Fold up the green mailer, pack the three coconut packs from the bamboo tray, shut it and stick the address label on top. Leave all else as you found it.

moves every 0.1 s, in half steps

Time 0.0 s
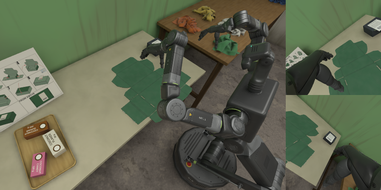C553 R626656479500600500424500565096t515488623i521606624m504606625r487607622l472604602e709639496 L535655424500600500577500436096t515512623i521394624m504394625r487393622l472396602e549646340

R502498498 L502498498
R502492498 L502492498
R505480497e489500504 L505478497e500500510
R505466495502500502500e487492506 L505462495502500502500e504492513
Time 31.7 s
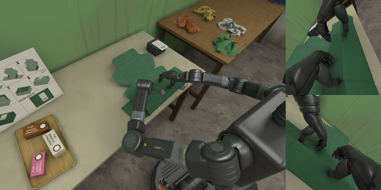C553 R561704426479597515420474555048t517520625i521583625m504583625r488583622l473585609e667679410 L534716412500600501468501405057t515492624i521420625m504421625r487425622l472424609e514675313

R526480472507500509500t502508499
R533486467505500509500t501499499
R534494465503500507500t500494500
R535502467505500507500t500491500
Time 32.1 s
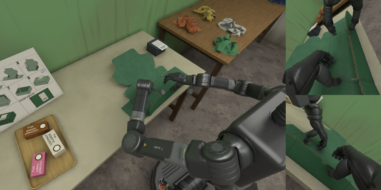C553 R568700419473595518422468554048t517520624i521583625m504583625r488583622l473585609e675681408 L534716412500600501468501405057t515491624i521420625m504420625r487425622l472424609e514675313

R535510467508500513500t499490500
R533514469511500518500t498490500e559518470
R521510479508500511500e539510480
Rt499497500
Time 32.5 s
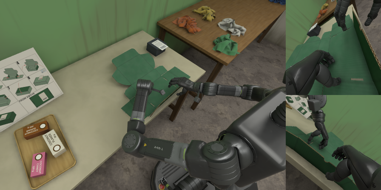C553 R574702413464590525426457551059t515509624i521583625m504583625r488583622l473585609e686684403 L534716412500600501468501405057t515491624i520420625m504420625r487425622l472424609e514675313

Rt499500500
Rt500502500
Rt500502500
hold
R496502501
R493504503
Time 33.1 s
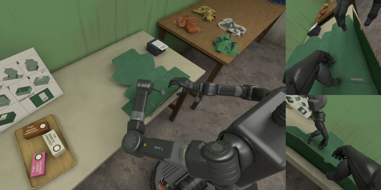C553 R574702413465590524426457551057t515511624i521583625m504583625r488583622l473585609e686684403 L534716412500600501468501405057t515491624i520420625m504420625r487425622l472424609e514675313

R493504503
hold
R495502503
hold
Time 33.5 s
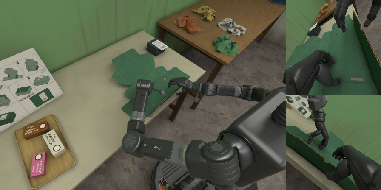C553 R573702414465590524426457551057t515511624i521583625m504583625r488583622l473585609e685684403 L534716412500600501468501405057t515491624i520420625m504420625r487425622l472424609e514675313

R498500502
R497478504497496495500
R495452509494492489500
R487446516492486485500
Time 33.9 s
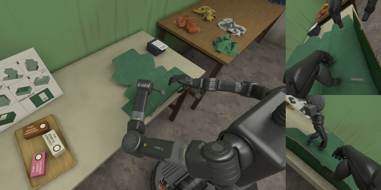C553 R573696415468593520422462549057t515511624i521583625m504583625r488583622l473585609e683681406 L534716412500600501468501405057t515491624i520420625m504420625r487425622l472424609e514675313

R482458524490482482500
R474478537491478480500
R469494546489476480500
R467506548489474480500
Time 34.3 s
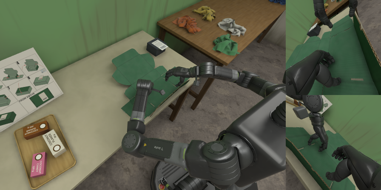C553 R568692422480598509410478537057t515511624i521583625m504583625r488583622l473585609e677670415 L534716412500600501468501405057t515491624i520420625m504420625r487425622l472424609e514675313

R467512548491474478500
R472524540493476479500
R477540533493478481500
R482554528494480483500
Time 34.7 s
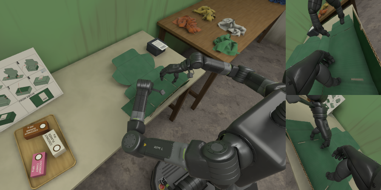C553 R564699430494600501402494521057t515511624i521583625m504583625r488583622l473585609e668664420 L534716412500600501468501405057t515491624i520420625m504420625r487425622l472424609e514675313

R484556524496482485500
R490554515499488492500
R495554507501494496500
R498552502
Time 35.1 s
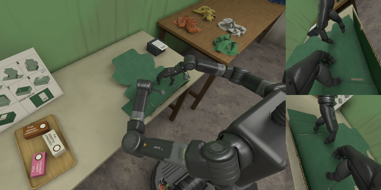C553 R562710432500600500401500514057t515511624i521583625m504583625r488583622l473585609e663666418 L534716412500600501468501405057t515491624i521420625m504420625r487425622l472424609e514675313

R498546502
R498540500
R498532500e501508496
R500532500e500506498
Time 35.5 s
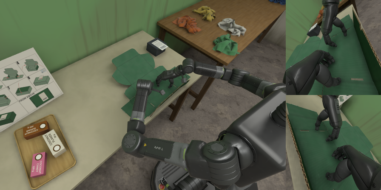C553 R562716432499600501401499514058t515509624i521582625m504582625r488583622l473585609e662668417 L534716412500600501468501405057t515491624i520419625m504420625r487425622l472424609e514675313

R502542500m500501500 L497538491
R502546500
Rt500504500
Rt500506501m500503501 L497540493
Rt500507501i500503501
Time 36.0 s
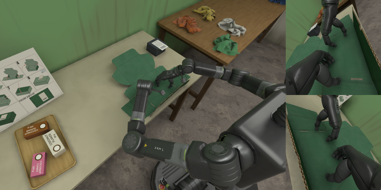C553 R561716432499600500401499514059t515506624i521580625m504581625r488583622l473585609e661668417 L534716412499600501468501405056t515490624i520419625m504420625r487425622l472424609e514675313

Rt500508501i500504501
R506544499t500509501
R508542501t501510501i500505501m500504501
R506540501i500506501
Rt501510500i500505500
Rt500505500i500502500m500501500
Rt500509500i500498500m500498500
Rt501514499i500495499m500496499
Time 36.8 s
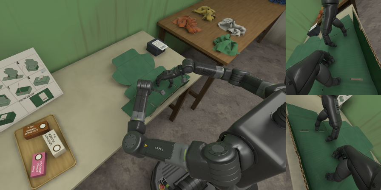C553 R561716432499600500401499514059t515507624i521581626m504583625r488583622l473585609e661668417 L534716412499600501468501405056t515490624i520419625m504420625r487425622l472424609e514675313

Ri500495499
Rt501514500i500496500m500498500 L497538493
R506538499t501511500i500497501 L495510495i501501500m500498500r500498500l500498500
Rt500509500i500498500m500501500 L492474497498500500500t500501500i501498500m500496500r500493500l500492501
Rt500508500i500499500m500502500 L480446499502496498500t500503500i501496500m500494500r500489500l501491500
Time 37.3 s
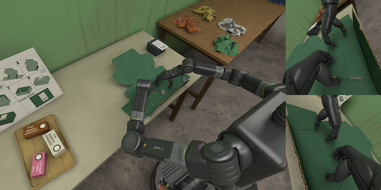C553 R561716433499600500401499514059t515506624i521580625m504580625r488583622l473585609e661668417 L533714411500600500468500405057t515490624i521419625m504418625r487423622l472420610e513674313

Rt500507500i500501500 L465430501504492499500r500490500l501491499
Rt500507500 L446440494504490499500
R508538499 L434450492507488497500l500497500
Rt500505501i500501501m500501501 L449470492504490499500
